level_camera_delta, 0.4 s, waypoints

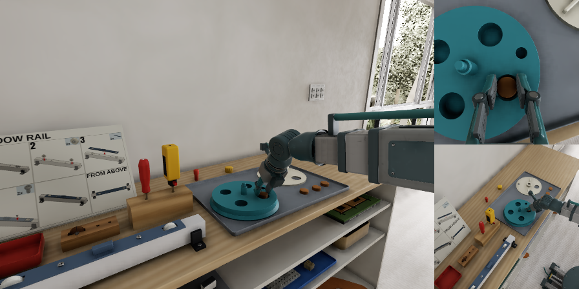R 151 342 701, -14 83 53, 97 0 25, 30. Base. Camera 397, 0 25 97, 100 1 0

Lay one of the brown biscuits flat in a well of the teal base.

R501500500500500500516 B500500500
